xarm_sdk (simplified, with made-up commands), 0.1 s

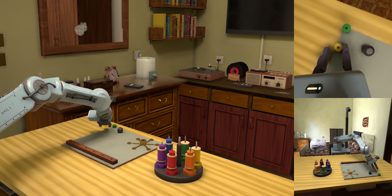R 827 282 39, 52 34 -78, 57 -82 2, 34. Base. Camera -86 -806 527, 71 66 -25, 68 -73 1
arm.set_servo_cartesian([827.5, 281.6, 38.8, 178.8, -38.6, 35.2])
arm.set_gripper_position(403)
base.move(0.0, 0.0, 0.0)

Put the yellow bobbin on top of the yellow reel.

arm.set_servo_cartesian([828.6, 285.7, 26.5, 178.7, -38.7, 35.2])
arm.set_gripper_position(362)
